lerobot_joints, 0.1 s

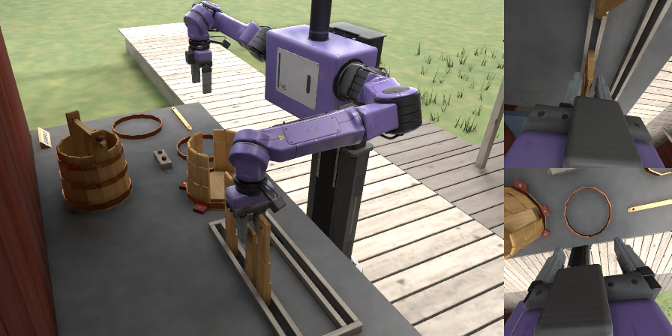R joints 136 77 67 138 -26 -121 111, 330 -250 1053, 0 0 -100, -16 -99 0, 94. L joints 115 56 58 81 -45 -98 -49, 564 383 957, 0 0 -100, -99 16 1, 30. Torso joints 731. Base. Camera 1002 1007 1595, -49 -70 -52, -82 57 1
{"right_j1.pos": 136.0, "right_j2.pos": 77.0, "right_j3.pos": 67.4, "right_j4.pos": 137.7, "right_j5.pos": -25.6, "right_j6.pos": -120.9, "right_j7.pos": 110.7, "right_grip.pos": 100, "left_j1.pos": 114.6, "left_j2.pos": 55.6, "left_j3.pos": 57.9, "left_j4.pos": 80.9, "left_j5.pos": -44.8, "left_j6.pos": -97.9, "left_j7.pos": -48.8, "left_grip.pos": 32, "t1.pos": 731.1, "forward.pos": 0.0, "left.pos": 0.0, "turn_left.pos": 0.0}

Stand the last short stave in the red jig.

{"right_j1.pos": 136.0, "right_j2.pos": 77.0, "right_j3.pos": 67.4, "right_j4.pos": 137.8, "right_j5.pos": -25.6, "right_j6.pos": -120.9, "right_j7.pos": 110.7, "right_grip.pos": 100, "left_j1.pos": 114.7, "left_j2.pos": 55.6, "left_j3.pos": 57.8, "left_j4.pos": 81.1, "left_j5.pos": -44.8, "left_j6.pos": -97.8, "left_j7.pos": -48.7, "left_grip.pos": 0, "t1.pos": 731.1, "forward.pos": 0.0, "left.pos": 0.0, "turn_left.pos": 0.0}
